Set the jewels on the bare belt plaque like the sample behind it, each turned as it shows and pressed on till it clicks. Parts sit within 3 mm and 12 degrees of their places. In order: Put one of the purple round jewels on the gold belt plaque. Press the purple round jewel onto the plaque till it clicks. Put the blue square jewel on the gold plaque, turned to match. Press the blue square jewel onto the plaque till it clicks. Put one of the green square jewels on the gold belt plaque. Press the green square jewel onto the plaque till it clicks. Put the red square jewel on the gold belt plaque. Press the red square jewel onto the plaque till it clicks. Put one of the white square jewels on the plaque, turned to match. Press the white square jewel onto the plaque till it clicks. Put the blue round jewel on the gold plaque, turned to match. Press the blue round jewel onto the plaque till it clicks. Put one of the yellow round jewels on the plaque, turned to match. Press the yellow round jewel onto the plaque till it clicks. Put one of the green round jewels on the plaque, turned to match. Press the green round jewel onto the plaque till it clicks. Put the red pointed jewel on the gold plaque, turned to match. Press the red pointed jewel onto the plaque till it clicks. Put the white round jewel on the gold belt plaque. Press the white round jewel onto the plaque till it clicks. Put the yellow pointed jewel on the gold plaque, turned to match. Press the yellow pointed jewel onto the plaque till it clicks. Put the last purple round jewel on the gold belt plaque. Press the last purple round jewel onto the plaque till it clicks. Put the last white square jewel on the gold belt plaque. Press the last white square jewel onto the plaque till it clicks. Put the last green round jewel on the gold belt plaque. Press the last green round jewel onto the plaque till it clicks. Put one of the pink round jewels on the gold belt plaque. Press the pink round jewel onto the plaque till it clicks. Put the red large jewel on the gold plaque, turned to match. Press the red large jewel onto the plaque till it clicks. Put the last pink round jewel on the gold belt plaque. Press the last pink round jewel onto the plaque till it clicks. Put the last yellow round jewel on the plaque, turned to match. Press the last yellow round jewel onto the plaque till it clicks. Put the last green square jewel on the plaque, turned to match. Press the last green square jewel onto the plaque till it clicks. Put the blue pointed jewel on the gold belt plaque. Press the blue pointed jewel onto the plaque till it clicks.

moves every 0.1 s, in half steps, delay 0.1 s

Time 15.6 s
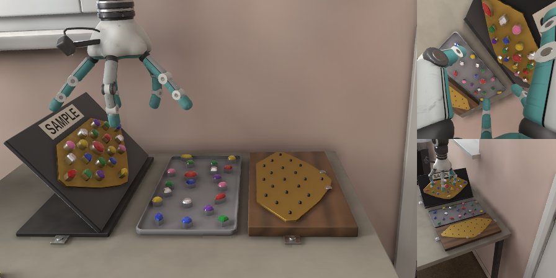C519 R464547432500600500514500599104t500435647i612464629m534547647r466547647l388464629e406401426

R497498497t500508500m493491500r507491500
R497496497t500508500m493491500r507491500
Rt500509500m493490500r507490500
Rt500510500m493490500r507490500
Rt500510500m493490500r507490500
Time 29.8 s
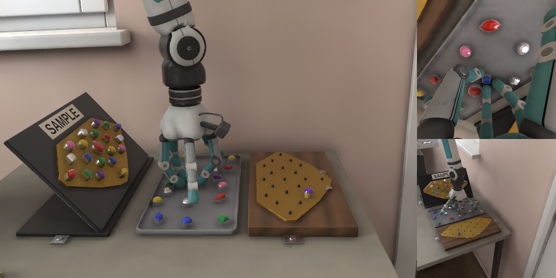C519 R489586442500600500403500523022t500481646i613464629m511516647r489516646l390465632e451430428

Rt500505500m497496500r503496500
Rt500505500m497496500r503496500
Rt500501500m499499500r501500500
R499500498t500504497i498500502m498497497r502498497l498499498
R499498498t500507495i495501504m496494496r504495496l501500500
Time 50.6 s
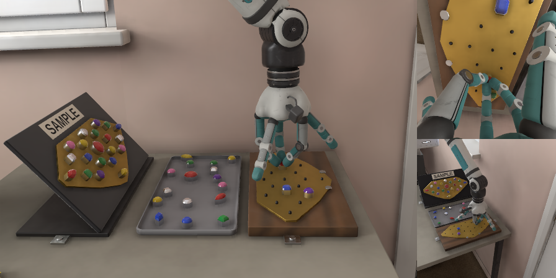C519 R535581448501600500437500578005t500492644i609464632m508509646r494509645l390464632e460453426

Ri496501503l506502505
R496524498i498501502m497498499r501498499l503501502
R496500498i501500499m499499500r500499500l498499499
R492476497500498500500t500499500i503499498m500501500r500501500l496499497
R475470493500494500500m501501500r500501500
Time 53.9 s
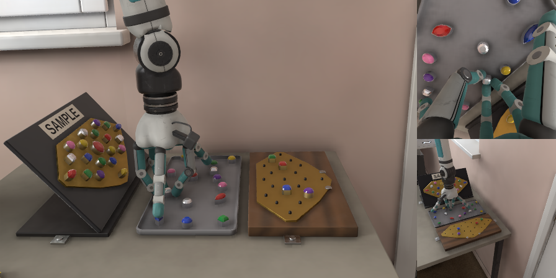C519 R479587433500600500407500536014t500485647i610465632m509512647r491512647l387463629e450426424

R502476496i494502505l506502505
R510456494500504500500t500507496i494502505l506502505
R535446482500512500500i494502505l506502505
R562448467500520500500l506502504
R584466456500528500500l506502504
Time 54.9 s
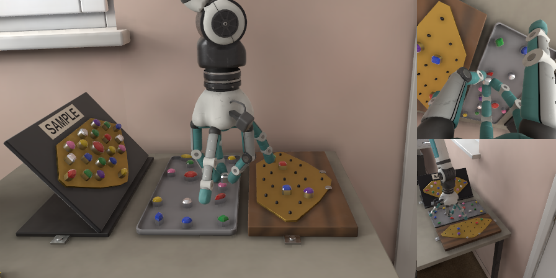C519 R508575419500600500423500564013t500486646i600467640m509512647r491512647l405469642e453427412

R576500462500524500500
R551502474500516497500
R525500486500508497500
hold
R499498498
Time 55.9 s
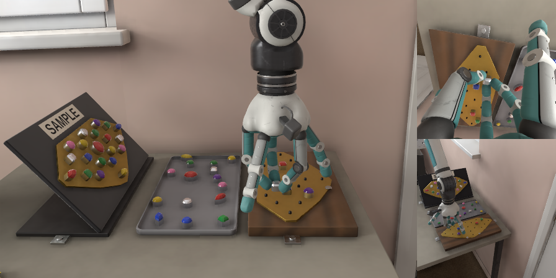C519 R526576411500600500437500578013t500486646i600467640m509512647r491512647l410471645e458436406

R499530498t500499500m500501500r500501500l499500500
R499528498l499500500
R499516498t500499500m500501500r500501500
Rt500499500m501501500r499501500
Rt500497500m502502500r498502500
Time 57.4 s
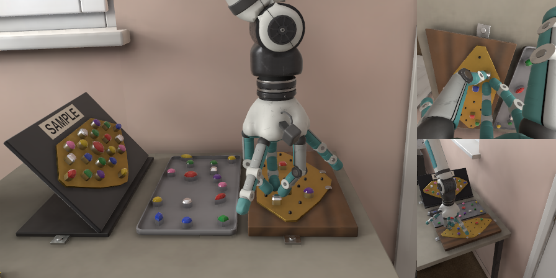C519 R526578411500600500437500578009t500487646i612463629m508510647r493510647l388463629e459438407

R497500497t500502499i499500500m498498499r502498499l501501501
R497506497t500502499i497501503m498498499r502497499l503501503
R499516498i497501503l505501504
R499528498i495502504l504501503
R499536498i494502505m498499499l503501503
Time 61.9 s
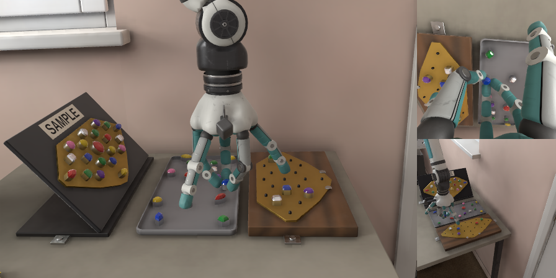C519 R508575415499600500447500585013t500485646i597468641m509512646r491511646l401468640e453425408

R592498550502538499500l507502504
R592498550502538499500l506502503
R592500550500538500500i498501501l505501502
R588500548499538498500
R568502538500530497500
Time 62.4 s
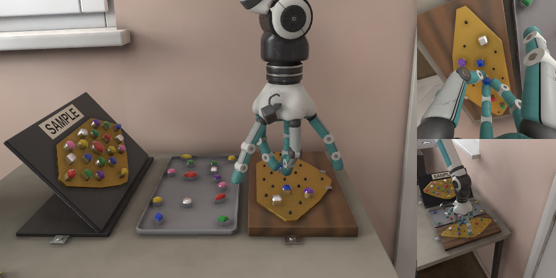C519 R533575428499600500480500598013t500485646i593470644m509512646r491511646l410471645e459441415

R547500526500520497500
R523498511502510499500
R507498502i498500500m497495497
hold
Ri498500501
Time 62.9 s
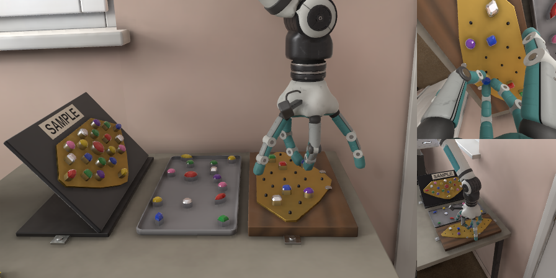C519 R542576433499600500493500600013t500485646i591471644m509512646r491511646l411471645e462452418

R499500498t500505498m498496498r503497498
R499516498t500502499i500501500m499499499r501499499
R497530497t500499500i501500500m500501500r500501500
R497528497m500501500
R499514498t500499500m501501500r499501500
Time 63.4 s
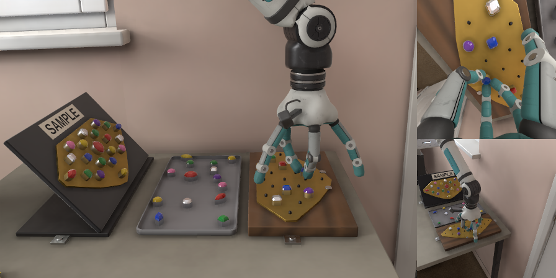C519 R542581433499600500493500600015t500484647i591471645m509512647r491512647l411471645e463455418

R499506498i499500500
Rt500498500i499500500m501502500r498502500
hold
R499496498i503499498m501502500l497499499
R497490500t500499500i513496492r499501500l488496494
R497482500t500502500i522493485m499498500r501499500l477493484
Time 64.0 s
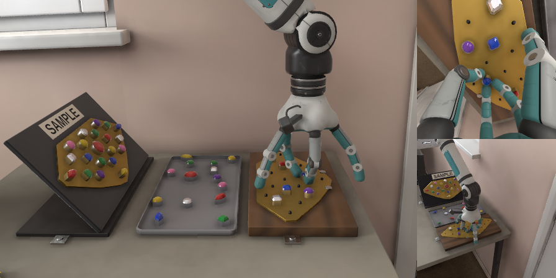C519 R543582433500600500493500600020t500482647i591471644m511515647r489514646l410471645e463457418

R499478498t500505500m497496500r503497500
R497480497
R497486497t500505500m497496500r503496500
Rt500505500m497496500r503496500
Rt500502499m499498499r501499499l499500500
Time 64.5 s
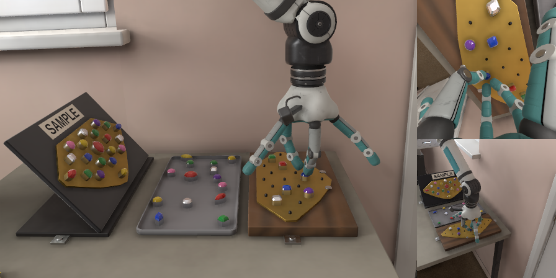C519 R543578433500600500493500600012t500487647i612464630m508511647r491512647l388464629e462454417

R499498498t500504498i498501502m497496498r503496498l501500502
R499498498t500501500i501500499m499499500r501499500l500500501
R499506498t500503499i499500500m498497499r502497499l502501502
R499516498i497501502m497498498r503498498l504501504
R497528500t500499501i503499497m499500500r501500500l499499498
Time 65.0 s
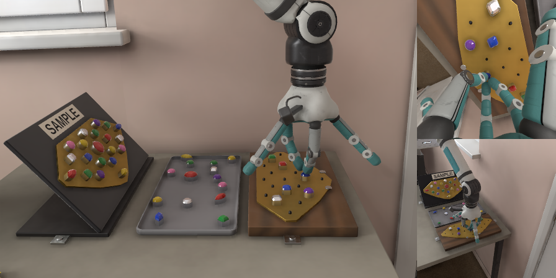C519 R543579433500600500493500600004t500491646i611464631m507508647r493508646l388464630e462455417

R497536497i504499496l497499497
R496534498t500499500m498499499r501500500l498499498
R496532498500500500500t500502499i501500499m496497498r502498499l504502504
Ri499500501l506502505
Ri498500502l506502505
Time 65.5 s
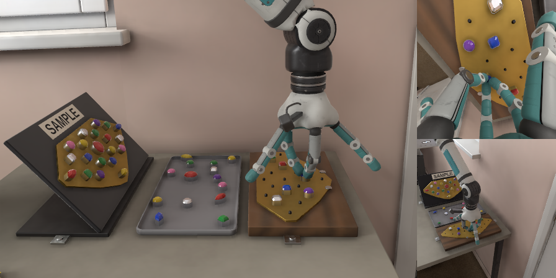C519 R543581433500600500493500600004t500492645i608465633m509508646r494508645l389464631e463458418

R495526497t500501500i499500501m496498499r501499499
R495502497i501500500m499499500r500499500l498500499
R493478501t500499500m501500500r500501500l496499497
R485470513m501501500
R471472528t500498500i502499498m501502500r499502500
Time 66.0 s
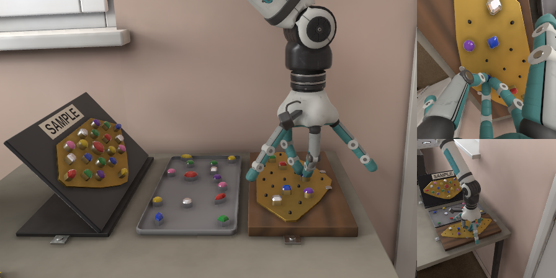C519 R543580433500600500493500600004t500491645i606466635m509508646r493508646l391465633e462455418

R453484547t500493501i503499497m502505500r496505500l498499498
R442492564t500491502i504498496m503507500r495507501
R437496571t500492501i504499497l497499497
R436498570i503499497
R438498568t500498500
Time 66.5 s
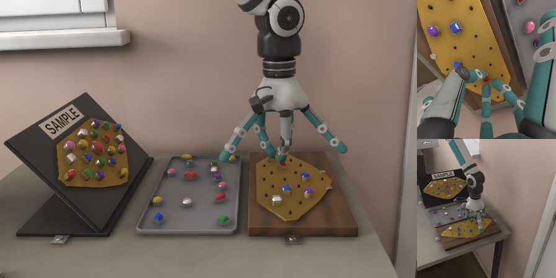C519 R531576447500600500493500600019t500482646i611464631m511514646r489514646l390464632e458445425

R439498570l497499497
R439506570i504499497r500501500
R442514564i504499496
R453516549
R468514533
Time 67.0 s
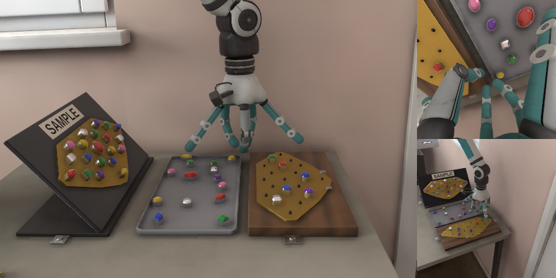C519 R515578466500600500493500600023t500480646i612464630m512516646r489516647l389464631e452440437

R483508515
hold
hold
R496512498500508500500
R494528500500514500500
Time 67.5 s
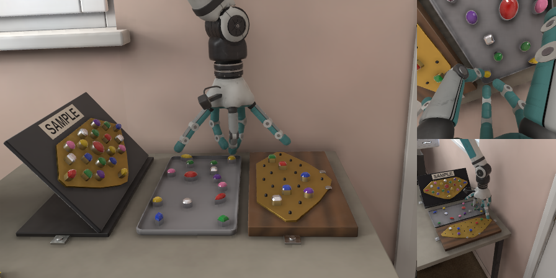C519 R511580471500600500493500600023t500480646i613464629m512516646r489516647l388464630e451440440

R494530500500510500500
R499520498t500501500m499499500r501499500l499499499
R499510498t500504500m497497500r503496500
R499504498
Rt500504500m497496500r503496500l499500499
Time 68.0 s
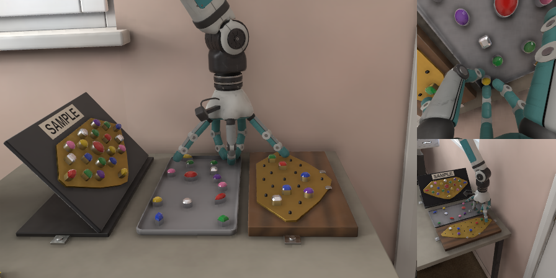C519 R510586471500600500500500600021t500482646i613464629m511515646r489515647l388463630e452445441

Rt500504500m497496500r503496500
Rt500499500m497496500r500499500
Rt500502499i499500501m499499499r501498499
R497496497t500506497i497501503m497497497r503495497l501500500
R500478494500502500500t500509495i494502505m497496496r505494496l504502504
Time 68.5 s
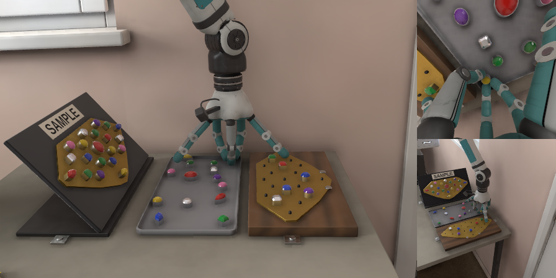C519 R510587471500600500500500600014t500484647i613464629m509511647r491512647l389464631e452445441

R508456491500506500500i494502505l507502506
R523442475502516499500t500507496i494502505m496495497r505494496l506502505
R540446457500526500500i494502505l505502504
R553466442500532500500i494502504m496494497l504501503
R561488439500536500500i494502504l503501502
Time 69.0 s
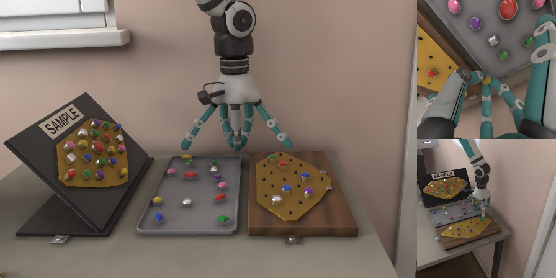C519 R515576466500600500511500599012t500486646i605466636m508512646r492512647l397467638e452439436

R561498436500538500500i493502504
R561500436500538500500i493502504r505494496
R561498436500538500500i493502504l502501501
R558500439499536498500i495502503l503501502
R546502449499530498500i495502503l504501502
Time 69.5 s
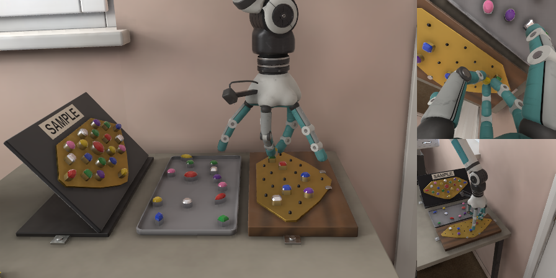C519 R532575449499600500545500589012t500486646i595469642m509511646r492511647l401468640e458446426

R531502465500520500500
R514500482502510499500
Ri498500501l503501502
R497496500499500498500l504501502
hold
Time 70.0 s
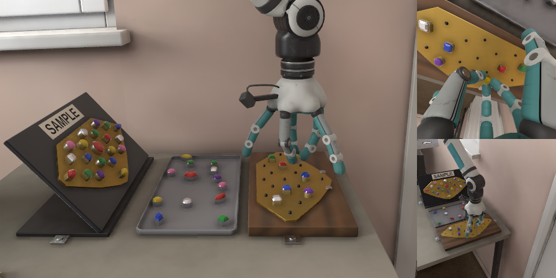C519 R540576441500600500559500581012t500486646i590471645m509511646r492511647l405469643e461451422

hold
R499516498t500505498m497496498r504495497
R498532501t500502499m499499499r501498499l499500500
R497528500t500500499m500501500r500501500
R500514500t500500499r500501500
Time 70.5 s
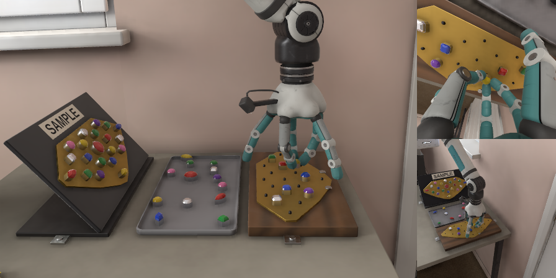C519 R540580441500600500559500581013t500485646i589471645m509511647r491511647l408470644e461454422

R499504498t500499500m501501500r500501500
Rt500499500r499501500
Rt500497500m502502500r498502500
hold
R499490498i504499498m501502500r498502500l496499498
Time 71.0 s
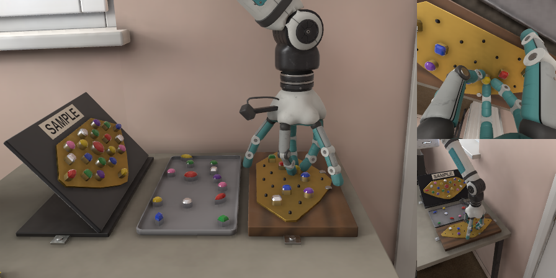C519 R540582442500600500559500581017t500483646i589471645m510513647r490513647l408470644e462456422

R497484497t500501501i524493484m498498500r502498500l480493485
R497480497t500504501i523493484m497496500r504495500
R496480498m497496500
Rt500506500m497495500r503495499
R499494498t500506499r502497499
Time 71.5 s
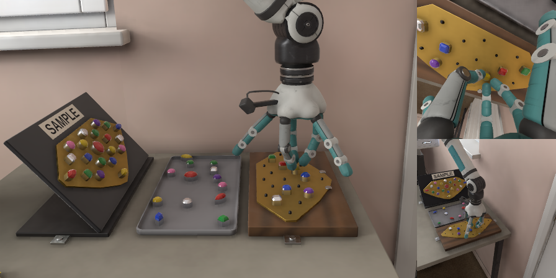C519 R540578442500600500559500581013t500484647i610464631m509512647r492511647l390464631e461453422

Rt500504498i499500501m497497498r503496498l500501500
Rt500501500i501500500m498499499r501499500l499500499
R496500498t500501500i500500501m498498499r502499499l499500500
R497506500t500503498i495501504m497497498r503498498l504501504
R499516498t500501500i499500500m499500500r501500500l501500500
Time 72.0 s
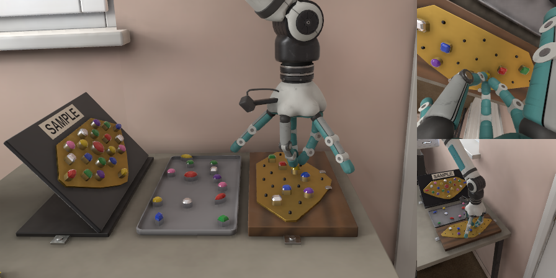C519 R540578441500600500559500581005t500489646i613464629m507508647r493508647l387463629e461453422

R499528498i503499497l500500499
R497536497t500498501i505498495r501501500
R496534498t500501499i503499497m497498498r503498498l498500498
R496532498i499501501l501500500
Ri497501502l502501501
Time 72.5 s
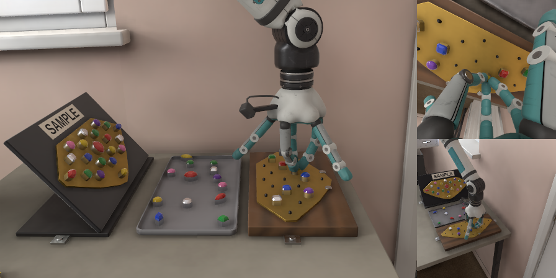C519 R540581441501600500559500581003t500491645i609464632m507507646r494507646l392465633e462456422

Ri497501502l501500501
R496526498m497499499r502499499
R496502498t500501500i503499497m499500500r501500500
R492478499501502502500t500499500i506498496m500501500r500501500
R480470507500508500500
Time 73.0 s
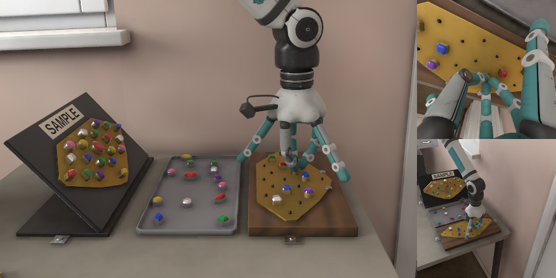C519 R540581442500600500559500581003t500490645i602467639m507507646r494507646l395466636e461456422

R462472515502516499500t500498500i505498496m502502500r499502500l499500499
R439484527502526499500t500493501i505498496m503506500r496506500l496499497
R425492536500534500500t500491502i505498496m504508501r495508501l495498496
R418496540500536500500l496499497
R420498539500536500500i503499497l496499496
